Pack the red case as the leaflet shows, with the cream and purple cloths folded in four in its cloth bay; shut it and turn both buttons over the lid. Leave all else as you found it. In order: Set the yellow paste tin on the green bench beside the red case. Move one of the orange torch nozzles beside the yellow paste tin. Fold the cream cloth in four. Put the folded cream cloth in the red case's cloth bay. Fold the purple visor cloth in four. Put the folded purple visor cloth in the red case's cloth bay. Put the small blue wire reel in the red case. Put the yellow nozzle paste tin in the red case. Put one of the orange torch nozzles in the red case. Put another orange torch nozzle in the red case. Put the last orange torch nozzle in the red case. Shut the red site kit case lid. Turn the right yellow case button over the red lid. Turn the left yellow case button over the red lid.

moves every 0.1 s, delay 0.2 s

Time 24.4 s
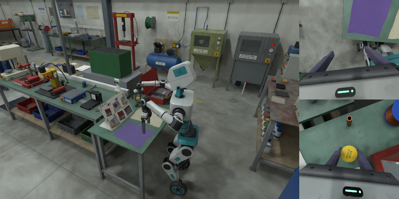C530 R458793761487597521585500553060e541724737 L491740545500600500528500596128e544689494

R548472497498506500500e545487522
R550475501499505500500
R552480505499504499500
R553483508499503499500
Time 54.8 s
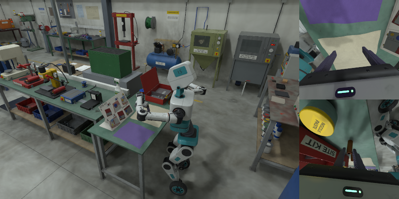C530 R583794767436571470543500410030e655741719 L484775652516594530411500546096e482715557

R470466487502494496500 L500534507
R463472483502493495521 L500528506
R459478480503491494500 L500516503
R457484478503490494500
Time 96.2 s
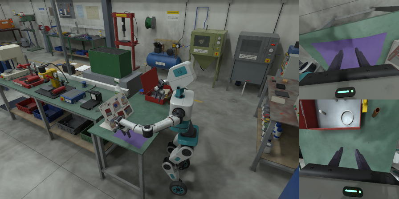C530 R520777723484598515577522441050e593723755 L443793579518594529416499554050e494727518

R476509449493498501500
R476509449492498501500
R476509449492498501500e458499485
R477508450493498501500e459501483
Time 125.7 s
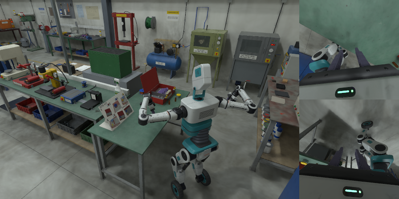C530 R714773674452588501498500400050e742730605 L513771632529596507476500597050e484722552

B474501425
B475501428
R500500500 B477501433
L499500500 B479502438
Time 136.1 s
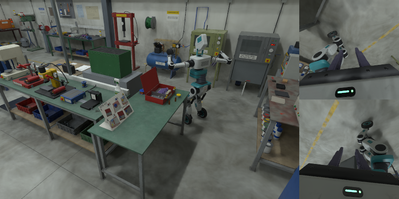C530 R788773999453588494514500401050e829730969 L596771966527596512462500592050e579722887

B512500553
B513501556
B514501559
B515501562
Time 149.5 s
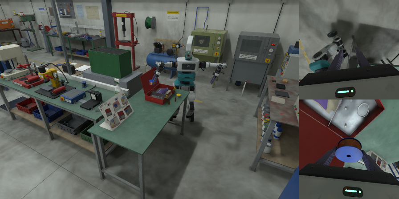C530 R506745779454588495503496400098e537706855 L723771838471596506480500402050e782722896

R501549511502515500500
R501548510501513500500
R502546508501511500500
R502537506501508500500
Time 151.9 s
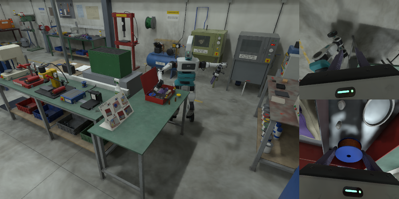C530 R505797787456588516465500406098e538730851 L723771838471596506480500402050e782722896

hold
hold
hold
hold
R501494500
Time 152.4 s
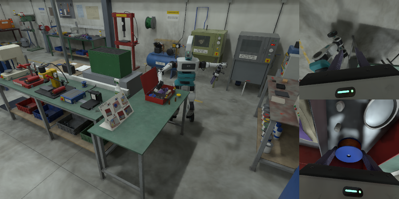C530 R505801787456588516465500406098e539731851 L723771838471596506480500402050e782722896

hold
hold
hold
R501499500500500500510
R501499500500500500509
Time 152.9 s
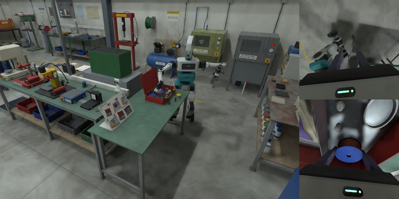C530 R505800787456588516465500406098e539731851 L723771838471596506480500402050e782722896

hold
hold
R500498501
R500488501
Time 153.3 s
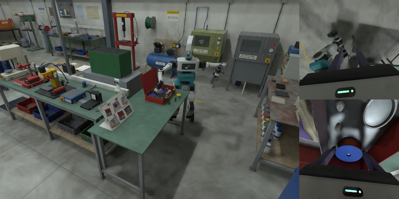C530 R505799787456588516465500406108e539731850 L723771838471596506480500402050e782722896

R500475501
R500463500
R502457500500499500500
R512457497500496499500
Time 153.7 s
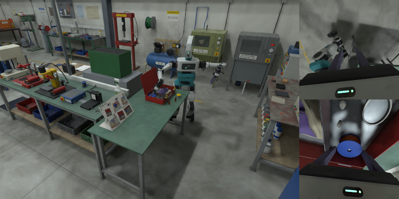C530 R505792787456588516466500406107e538728851 L723771838471596506480500402050e782722896

R524462494499492498478
R537474491499488496500e498484503
R546486489499485495500
R552494489500484494500
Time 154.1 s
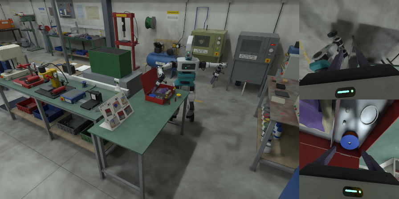C530 R512774785457590511474499403107e536720852 L723771838471596506480500402050e782722896

R554497491500483494500
R554499495500483494500
R554501499501483494500
R553503504502483495500
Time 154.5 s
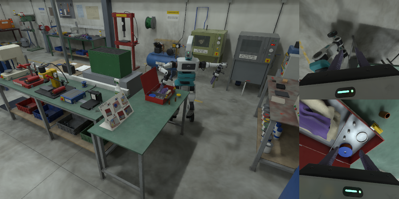C530 R535772780463593500499499400085e537717852 L723771838471596506480500402050e782723896

R553505508502484496500
R552506512502485496500
R551506514502486496500
R551506516502487496500
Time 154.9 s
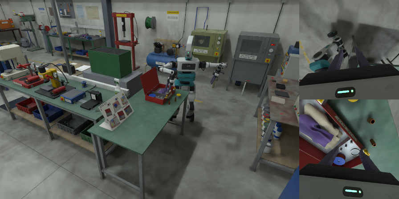C530 R561773783470595493527501404085e539719850 L723771838471596506480500402050e782723896

R551507517502488496500
R550508518502489496500
R549509519502489496500
R546511518502490496500
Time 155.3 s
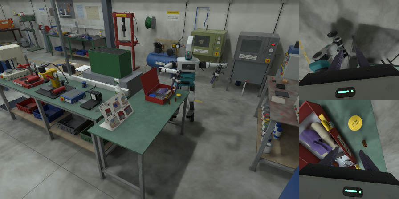C530 R581776789476597490543501410085e542720848 L723771838471596506480500402050e782723896

R542515517502491496500
R531520512501493497500
R519523506501495498500
R508515502
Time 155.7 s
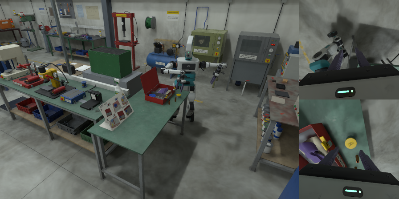C530 R601783797483598489556500417085e549725844 L723771838471596506480500402050e782723896

R502505501
hold
hold
hold
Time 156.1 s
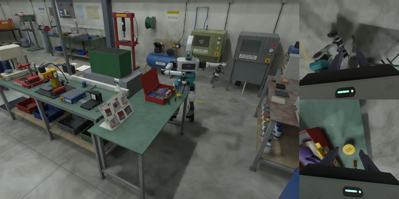C530 R603787798484598489558501419085e550727843 L723771838471596506480500402050e782723896

hold
R500500499
R499501499
hold
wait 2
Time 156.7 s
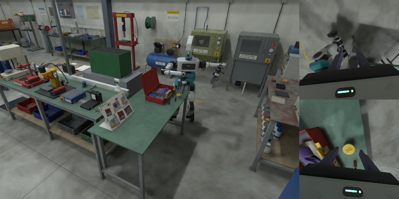C530 R603787798484598489558500418085e549727843 L723771838471596506480500402050e782723896

R497511497
R493522495
R493525495
R495522496
R496520498e496506503
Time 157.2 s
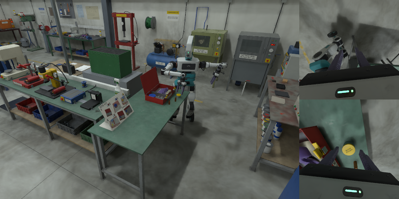C530 R601793796484598490558501418085e549730844 L723771838471596506480500402050e782723896

R497519498e496505503
R498512499
hold
hold
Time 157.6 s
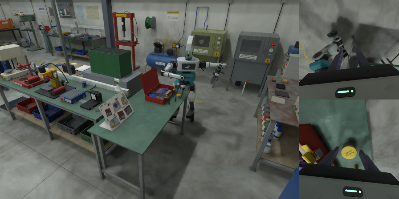C530 R600802795484598489558500418085e548733845 L723771838471596506480500402050e782722896

R500500500499500500460
R500500500499500500460
R500500500500500500460
hold
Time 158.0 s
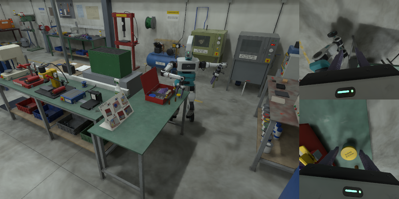C530 R600802795484598489558500418085e548733845 L723771838471596506480500402050e782722896

hold
R500500500500500500460
R500500500500500500490
R500500500500500500490
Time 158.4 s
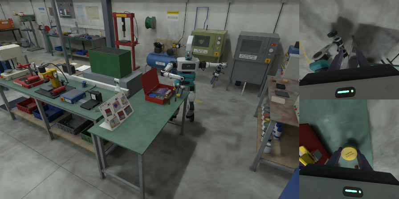C530 R600802795484598489558500418059e548733845 L723771838471596506480500402050e782722896

R500498500500500500490
R499487499
R497474497
R489469491
R479468483501499500500
R470468479
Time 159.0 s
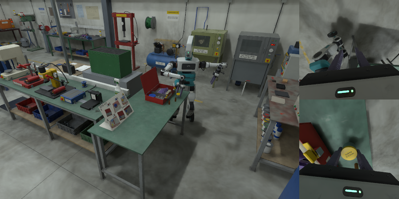C530 R599797795484598489558500418059e547730845 L723771838471596506480500402050e782722896

R465469478
R461472481500499500500
R458474485
R455476490500499501500
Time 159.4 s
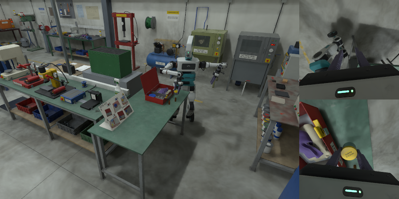C530 R587783786485598490559501419059e544724846 L723771838471596506480500402050e782722896

R453480492
R451486491500500501500
R451493488
R454503482
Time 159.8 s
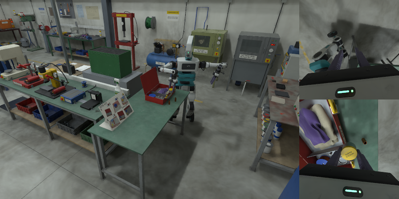C530 R568773782485598490560501420059e538719851 L723771838471596506480500402050e782722896

R457512477
R461521474499501501500
R465527473498501501500
R472532475498500500500
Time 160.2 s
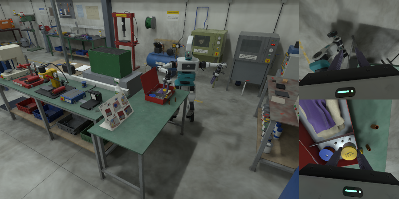C530 R545774773485598491560502420059e538720851 L723771838471596506480500402050e782722896

R477535479
R486533486498500501500
R494527493
R498515497
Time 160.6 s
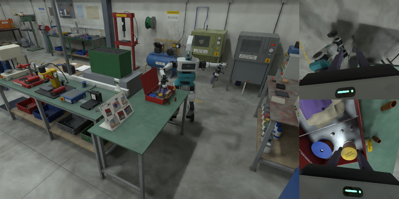C530 R533789764486598490559500419059e545726846 L723771838471596506480500402050e782722896

hold
hold
hold
R498500499497500505500
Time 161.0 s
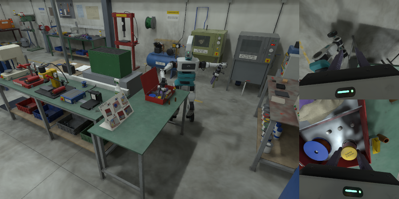C530 R532794762485598488559500419059e546727845 L723771838471596506480500402050e782722896

R497500499493500510500
R498502500492500510500
R500503500494500507500
R500505500497500504500
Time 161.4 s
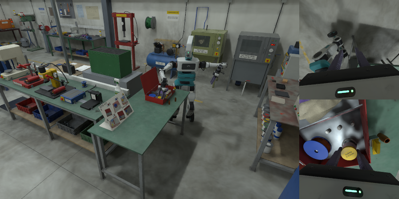C530 R531794762477596484559500419059e542728848 L723771838471596506480500402050e782722896

R500505500
R500505502
R501504503
R503503501
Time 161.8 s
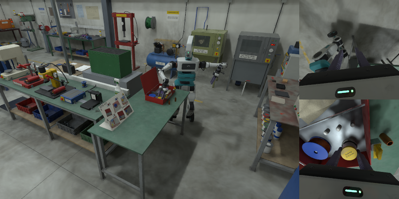C530 R531796762470593478559500419059e538729851 L723771838471596506480500402050e782722896

R504503500
R502503500501500499500
R500501501502500497500
R500503501504500494500
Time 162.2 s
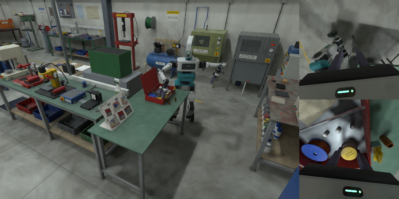C530 R532798763470593478559500419059e538730851 L723771838471596506480500402050e782722896

R499504500505500493500
R499504499506500492500
R499503499506500493500
R499502499503500496500
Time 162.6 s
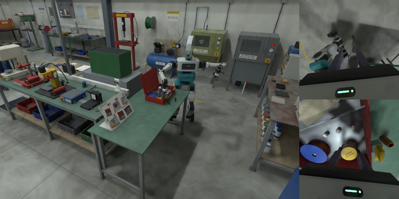C530 R532799763478596483559500419059e541730849 L723771838471596506480500402050e782722896

hold
R499501499500500500500
R499501500
hold
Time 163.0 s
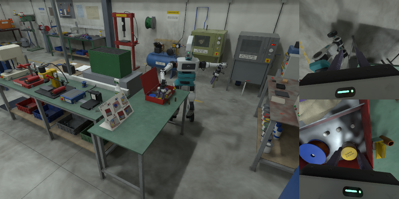C530 R532800763485598488559500419059e546730845 L723771838471596506480500402050e782722896

hold
R500501500500500500510
hold
hold
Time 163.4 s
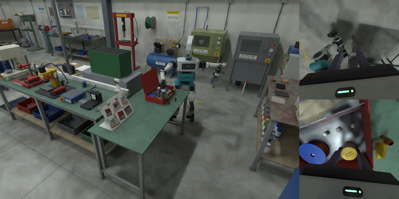C530 R531800762485598488559500419059e547730845 L723771838471596506480500402050e782722896

hold
R500497500
R500486500
R500473500
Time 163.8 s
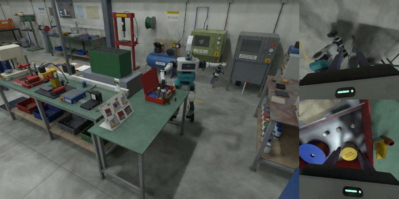C530 R531800763485598489559500419069e547730845 L723771838471596506480500402050e782722896

R500461500
R499454501
R494451504500499500500
R488451507499498501475
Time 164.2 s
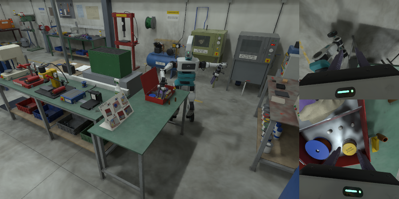C530 R531790763485598488559500419069e546725845 L723771838471596506480500402050e782722896

R481452511498497502500
R477454514497496502500
R475455515497496502500
R474456515497496502500
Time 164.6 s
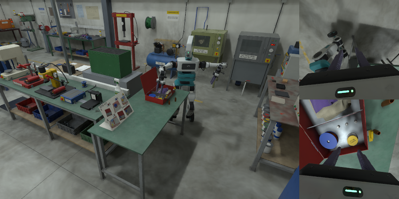C530 R526768765483598486562499421063e541716849 L723771838471595506480500402050e782722896

R474456515497495502500
R474456516497495502500
R474456516497496502500
R473457516497496502500
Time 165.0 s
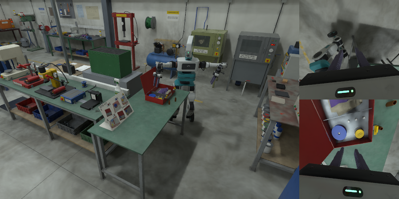C530 R515748772482596480567497426044e534708857 L723771838471595506480500402050e782722896

R473458516497495502500
R472458518496495502500
R472459519496494503500
R471461522496493503500
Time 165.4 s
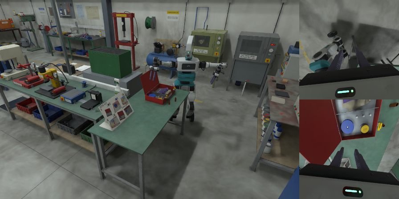C530 R504729779481595474572495431044e531701862 L723771838471595506480500402050e782722896

R470464525496493503500
R469468528495492503500
R469475531495490504500
R468482535495489504500
